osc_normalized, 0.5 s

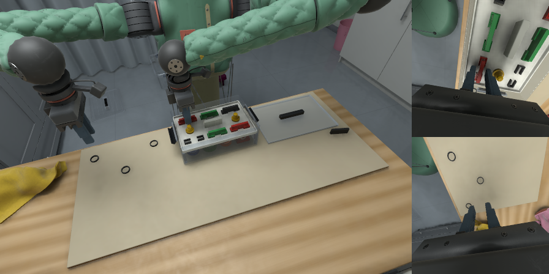R 671 -381 182, 0 0 -100, 100 9 0, 24. L 574 -122 91, 0 0 -100, 100 10 0, 22. Camera 1120 -127 587, -66 7 -74, 19 98 -8

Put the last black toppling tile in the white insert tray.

[0.000, 0.003, 0.001, 0.000, 0.000, 0.000, 0.57, 0.104, 0.401, 0.240, -0.004, 0.000, -0.040, 0.60]
